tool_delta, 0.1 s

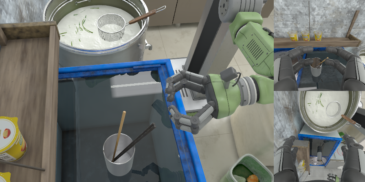R -227 402 922, 9 95 -30, 95 1 31, 126, tips 18 -74 147, 18 74 147, -18 74 147, -18 -74 147. L 89 447 259, -97 25 -8, -8 0 100, 30, tips 18 23 131, 18 -23 131, -18 -23 131, -18 23 131. Camera 791, 4 84 55, 100 -5 0

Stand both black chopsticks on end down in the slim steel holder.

done
